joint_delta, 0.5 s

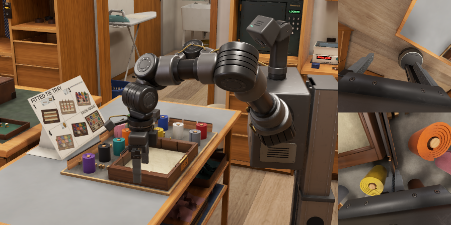R joints 104 39 -126 82 -65 15 -124, 581 -392 53, 0 0 -100, 97 -24 0, 4. L joints -22 136 22 103 -71 39 128, 450 473 304, 0 0 -100, 0 -100 0, 110. Torso joints 739. Base. Camera 227 1646 894, 12 -93 -34, -99 -12 0

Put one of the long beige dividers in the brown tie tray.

R597509527559414542527496 L499501500499500500500500
